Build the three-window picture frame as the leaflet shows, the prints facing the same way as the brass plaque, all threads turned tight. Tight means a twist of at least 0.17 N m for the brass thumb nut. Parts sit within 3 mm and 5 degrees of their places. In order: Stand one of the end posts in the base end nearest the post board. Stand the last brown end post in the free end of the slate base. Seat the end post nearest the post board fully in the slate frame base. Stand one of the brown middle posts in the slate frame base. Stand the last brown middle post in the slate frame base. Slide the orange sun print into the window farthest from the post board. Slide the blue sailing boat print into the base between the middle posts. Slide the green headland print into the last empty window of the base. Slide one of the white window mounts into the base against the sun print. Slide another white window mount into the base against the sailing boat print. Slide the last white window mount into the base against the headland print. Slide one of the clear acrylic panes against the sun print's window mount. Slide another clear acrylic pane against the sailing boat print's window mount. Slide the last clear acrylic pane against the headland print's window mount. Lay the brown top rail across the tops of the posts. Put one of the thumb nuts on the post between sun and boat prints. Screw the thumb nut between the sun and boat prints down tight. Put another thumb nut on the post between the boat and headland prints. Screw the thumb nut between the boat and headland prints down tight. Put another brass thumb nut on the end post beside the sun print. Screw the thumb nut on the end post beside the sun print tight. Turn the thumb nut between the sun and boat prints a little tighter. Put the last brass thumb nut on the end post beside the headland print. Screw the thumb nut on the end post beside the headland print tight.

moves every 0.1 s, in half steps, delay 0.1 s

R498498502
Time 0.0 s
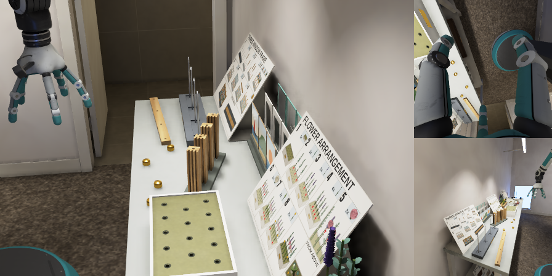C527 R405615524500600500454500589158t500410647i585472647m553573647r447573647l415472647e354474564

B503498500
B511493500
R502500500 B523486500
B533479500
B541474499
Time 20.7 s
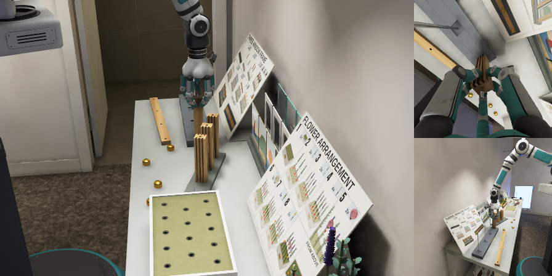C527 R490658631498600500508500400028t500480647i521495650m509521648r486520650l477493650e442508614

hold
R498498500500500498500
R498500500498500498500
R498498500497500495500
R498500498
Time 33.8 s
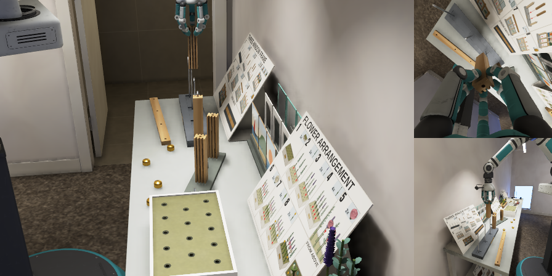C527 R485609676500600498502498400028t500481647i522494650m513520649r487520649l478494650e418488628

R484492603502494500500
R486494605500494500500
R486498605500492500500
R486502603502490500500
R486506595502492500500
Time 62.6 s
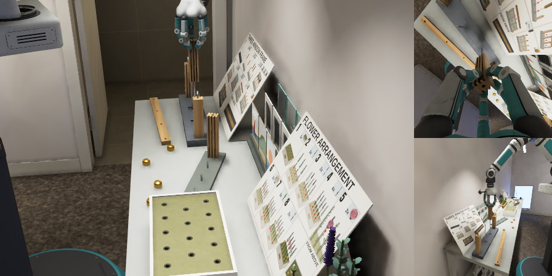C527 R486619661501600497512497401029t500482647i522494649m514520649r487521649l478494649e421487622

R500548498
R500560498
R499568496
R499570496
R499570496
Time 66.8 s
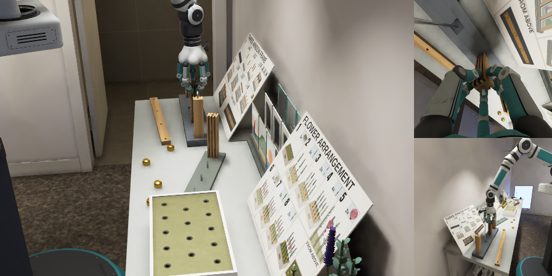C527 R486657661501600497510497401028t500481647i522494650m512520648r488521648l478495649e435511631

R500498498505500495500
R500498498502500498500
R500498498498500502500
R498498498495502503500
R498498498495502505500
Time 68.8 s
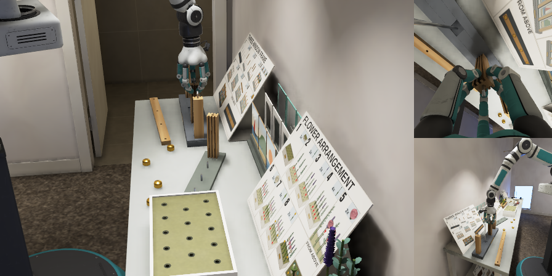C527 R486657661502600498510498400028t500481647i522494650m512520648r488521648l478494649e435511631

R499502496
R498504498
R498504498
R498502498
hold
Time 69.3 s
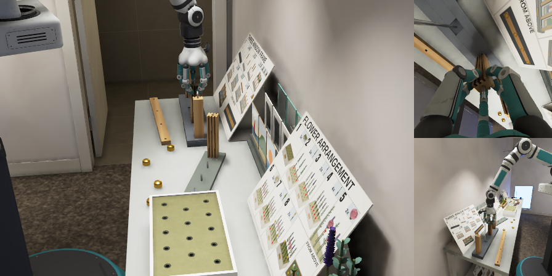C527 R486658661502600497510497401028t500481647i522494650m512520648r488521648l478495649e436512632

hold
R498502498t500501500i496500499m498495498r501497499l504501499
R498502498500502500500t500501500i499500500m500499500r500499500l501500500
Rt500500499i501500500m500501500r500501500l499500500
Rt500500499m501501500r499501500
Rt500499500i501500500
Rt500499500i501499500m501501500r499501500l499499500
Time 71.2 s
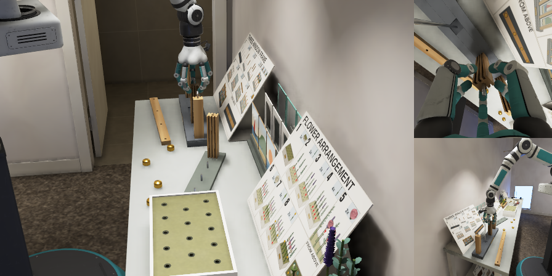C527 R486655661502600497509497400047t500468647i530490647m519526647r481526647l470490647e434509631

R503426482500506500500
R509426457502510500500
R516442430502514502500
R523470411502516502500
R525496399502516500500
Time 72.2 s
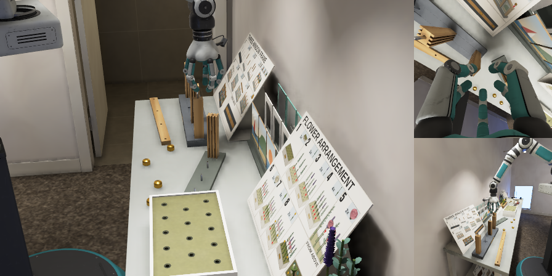C527 R497644621500600499485499401047t500468647i530490647m519525647r481526647l470490647e438499607

R524524407502514498500
R521526414500510498500
R515526434
R509522459498502500500
R503514480
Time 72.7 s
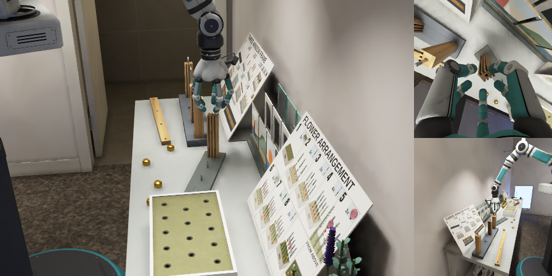C527 R502651602500600500477500403047t500468647i530490647m519525647r481526647l470490647e444505596

hold
hold
hold
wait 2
R498498502
hold
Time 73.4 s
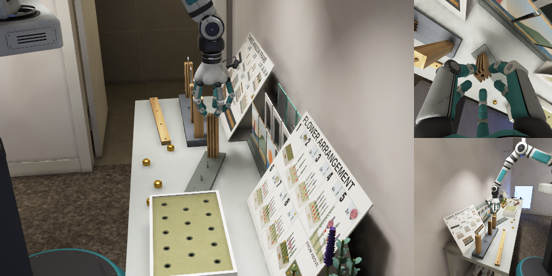C527 R502652601500600499477500403047t500468647i530490647m519525647r481526647l470490647e444505596

hold
hold
R498508498502500500500
R498518498
R498526498
R500528500
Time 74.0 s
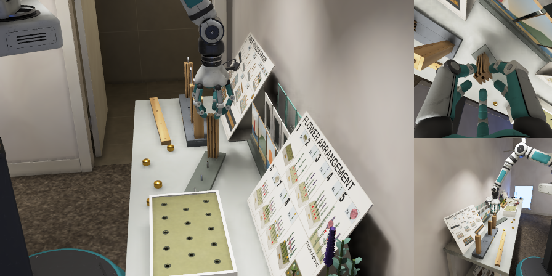C527 R502655601500600500477500403047t500468647i530490647m519525647r481526647l470490647e445508596

R498528500
R498522500
hold
hold
R498498500
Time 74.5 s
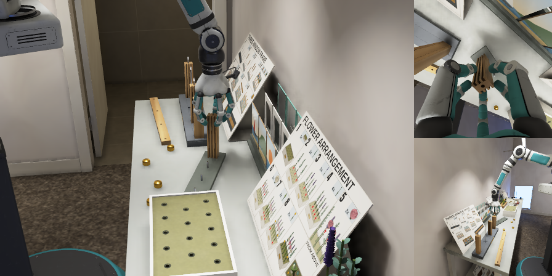C527 R502660601500600500477500403047t500468647i530490647m519525647r481526647l470490647e447511596

hold
Rt500506502i496502501m497497501r503496501l504502501
hold
Rt500508501i496502501m497497501l504501501
Rt500509498i496501501m498496501r503496501l504501501
Ri496501500m497496500r503496500l504501500
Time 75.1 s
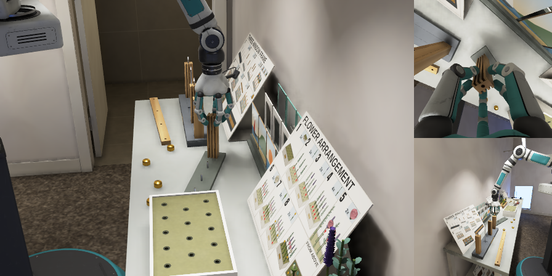C527 R502660601500600500477500403035t500477648i526492648m516522648r484522648l474491648e447511596

Ri495501500m497495499r504495499l505502500
Rt500504498i494502499m496494498r504494498l506502499
Rt500507497i494502499m496494498r504494498l506502499
Rt500509496i494502498m497495498r503494498l506502498
Rt500511496i493502498m498495499r502495498l507502498
Rt500512495m499495499
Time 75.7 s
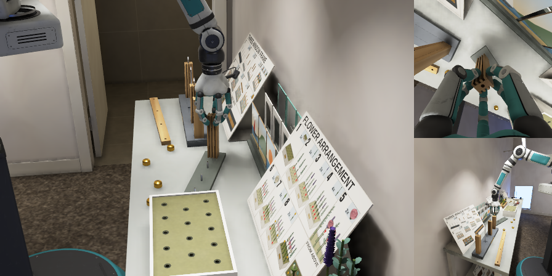C527 R502660601500600500477500403029t500481647i522493649m513520649r487520649l478493649e447511596

Rt500512494r501494498
hold
R498498500
R498486500
R498470500
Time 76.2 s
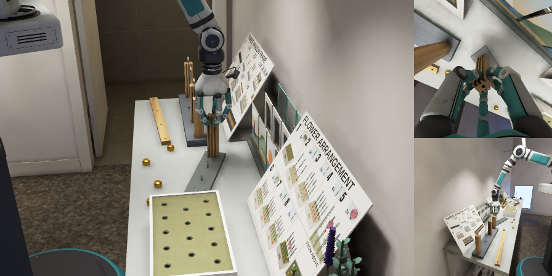C527 R502659601500600500477500403029t500482647i522494649m514521649r487521649l478494649e447511596

R498450498
R498434500502498500500
R500414502502496500500
R497400506500494500500
R495394515498492500500
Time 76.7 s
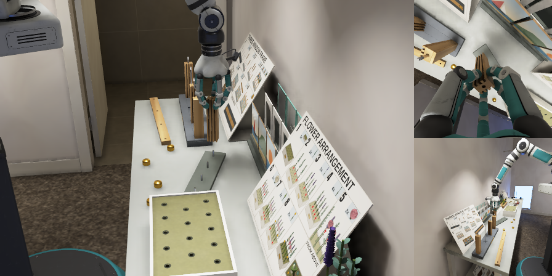C527 R502640602500600501480501402029t500482647i522494649m514521650r486521649l478494649e439497595

R491396529500490502500
R488404547500490502500
R486414560500490502500
R483428578500488502500
R480444590500488500500
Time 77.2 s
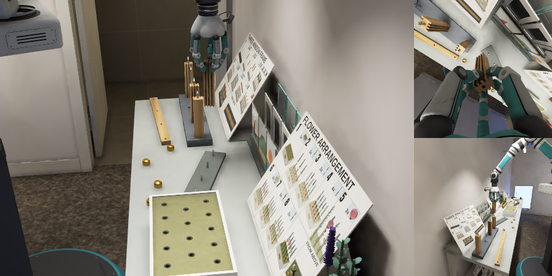C527 R499616615500600500489500401029t500482647i522494649m514521650r486521649l478494649e426484601

R477460598500490500500
R476474601500492502500
R478482604500492502500
R478488604502492500500
R476492603502492500500
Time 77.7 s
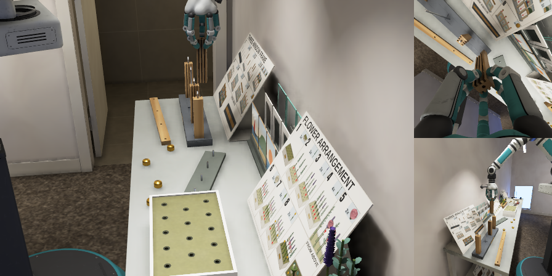C527 R492610646499600499498499400029t500482647i522494649m514521650r486521649l478494649e421483612

R476492603500492500500
R476492603500492500500
R478492604502490500500
R478494604502490500500
R476498601500490500500
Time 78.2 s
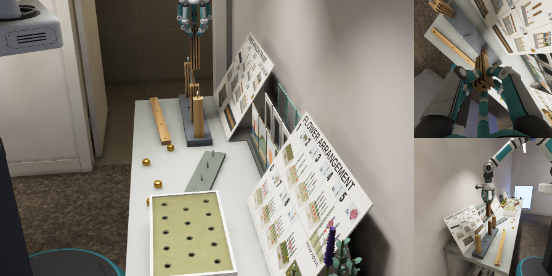C527 R487608672499600499506499400029t500482647i522494649m514521650r486521649l478494649e419487625

R477504596500490500500
R481510584
R487516555502498500500
R493518527502498500500
R497510508
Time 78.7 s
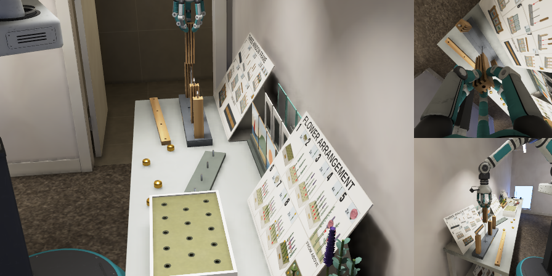C527 R483612691499600498511498401029t500482647i522494649m514521650r486521649l478494649e419494635

hold
hold
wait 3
R501498496
R501496494
hold
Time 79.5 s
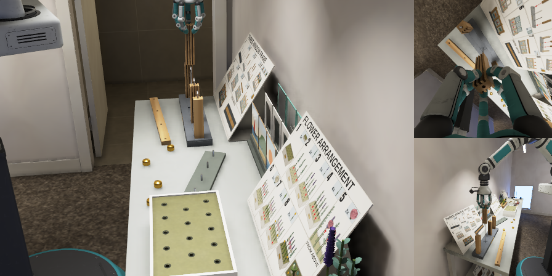C527 R483613691499600499511499401029t500482647i522494649m514521650r486521649l478494649e419494635

hold
hold
R498500498498500498500
R498504500496498497500
R498506500496496497500
R498508500496498497500
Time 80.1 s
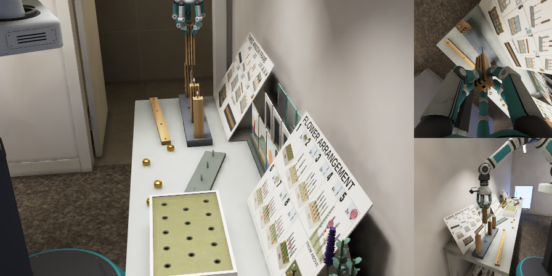C527 R483613691500600497512497401029t500482647i522494649m514521650r486521649l478494649e419495636

R498508498496498497500
R498508498
R498508498
R499510496
R499508496
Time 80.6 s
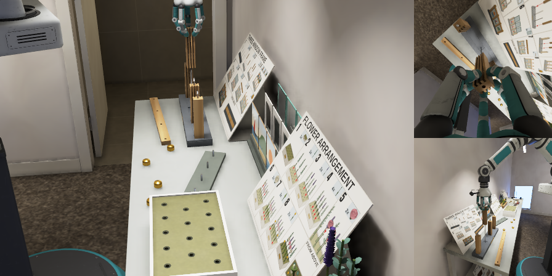C527 R483616691502600495514495401029t500482647i522494649m514521650r486521649l478494649e420496637

R499508496
R498504498
hold
hold
hold
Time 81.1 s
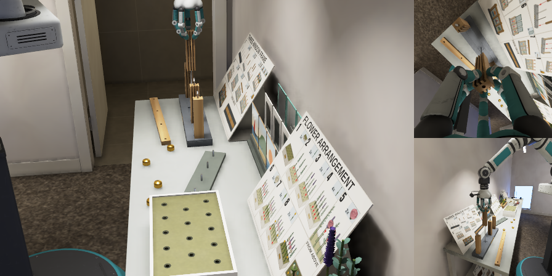C527 R483618691502600495514495401029t500482647i522494649m514521650r486521649l478494649e420497637

R498510498
R500526498
R501548496
R499562496
R498570498
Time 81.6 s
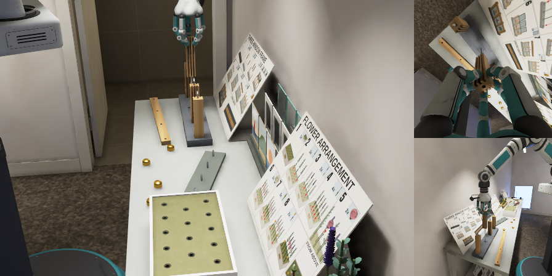C527 R483628691501600495514495401029t500482647i522494649m514521650r486521649l478494649e423502640

R498570498
R498570498
R499570496
R501570496
R500566498
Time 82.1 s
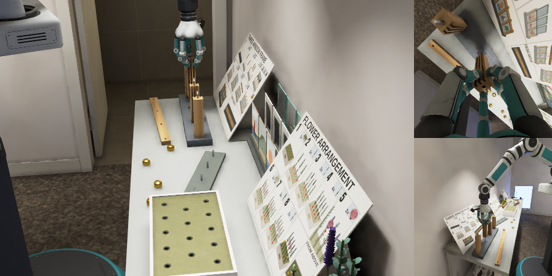C527 R483647691501600495514495401029t500482647i522494649m514521650r486521649l478494649e427514644

R498552498
R498534498
R499514496
hold
R500496498
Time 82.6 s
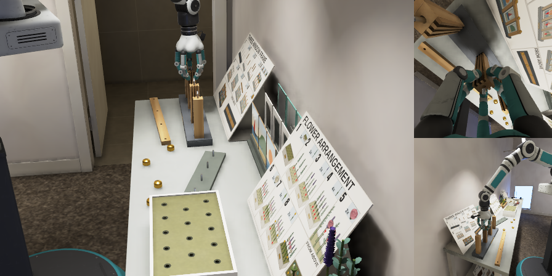C527 R483656691502600495514495401029t500482647i522494649m514521650r486521649l478494649e429520646

hold
hold
R498500498
R498504498500502500500
R498504498
R500504498
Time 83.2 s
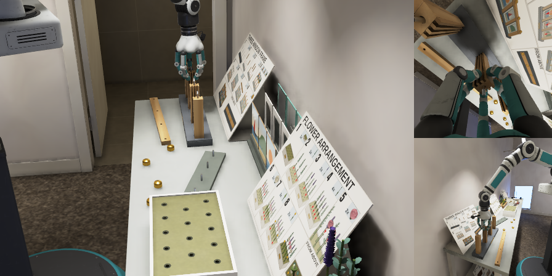C527 R483657691501600495513495401029t500482647i522494649m514521650r486521649l478494649e429521646

R500504498
R498504498
hold
hold
hold
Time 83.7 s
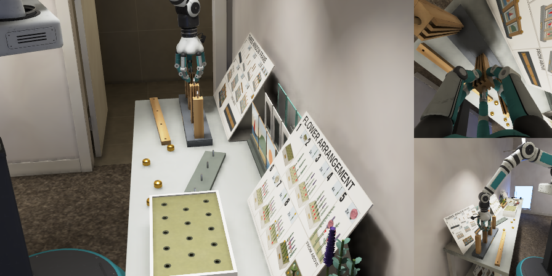C527 R483658692502600495513495401030t500482647i522494649m514521650r486521649l478494649e430522646

R499500496t500499500i497500499m499497499r501496499l503500499
R499500496500502498500t500501500i499500500m499500500r500499500l501500500
Rt500500499i501500500m500501500r500501500l499500500
Rt500500499m501501500r499501500
Ri501499500r499501500l499499500
Rt500499500i501499500m502501500r499501500l499499500
Rt500495500i505498499m503503499r497503499l495498499
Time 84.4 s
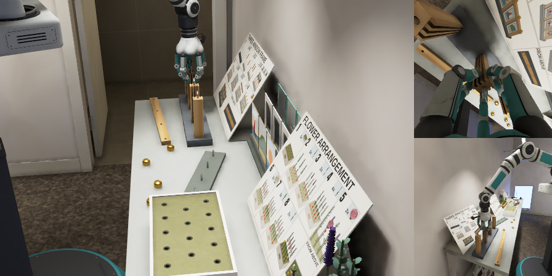C527 R483658691502600495512495401033t500480647i524494649m514523650r486523649l476494649e429522646

Rt500491500i506498498m504503498r496503498l495497498
Rt500490500i507497498m504504498r495504498l494497498
Rm503502498r497502498
Ri502498499r499501499
R500492498m500499500
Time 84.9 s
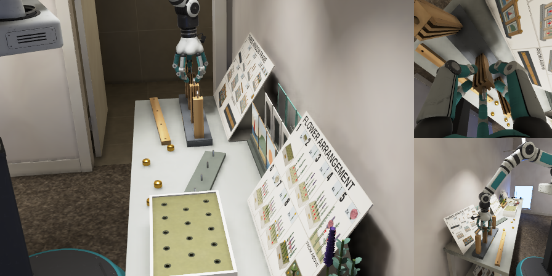C527 R483658691502600495512495401048t500469647i531491647m519526647r481526647l470491647e429522646

R498480498m500499500r500499500l500499500
R498462498
R498438498500498500500
R505428485500494502500
R517428460500486500500
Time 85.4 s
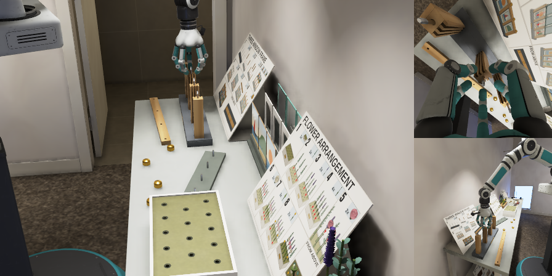C527 R483647691502600495514495401047t500469647i530490647m519526647r481525647l470490647e427513644

R528446432498476500500
R535468413496464499500
R541488404494458499500
R541498402496460497500
R543502402496462497500
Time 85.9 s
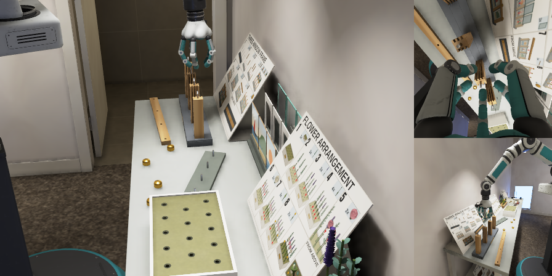C527 R493640669505600494544492410047t500469647i530490647m519526647r481525647l470490647e430504632

R541506402496466497500
R541508402496468497500
R541508402496470497500
R542508400496470499500
R542506400496470499500
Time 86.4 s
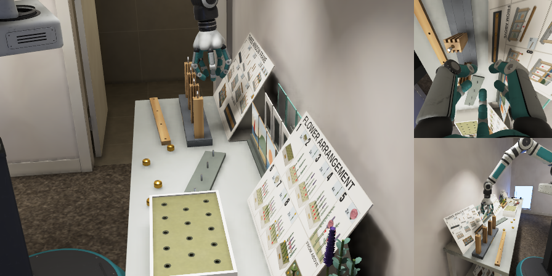C527 R505642643509599493568489428047t500469647i530490647m519526647r481525647l470490647e437504620

R541506402496470497500
R541508402496470497500
R541510402498470498500
R543508402499470496500
R541508402499470496500
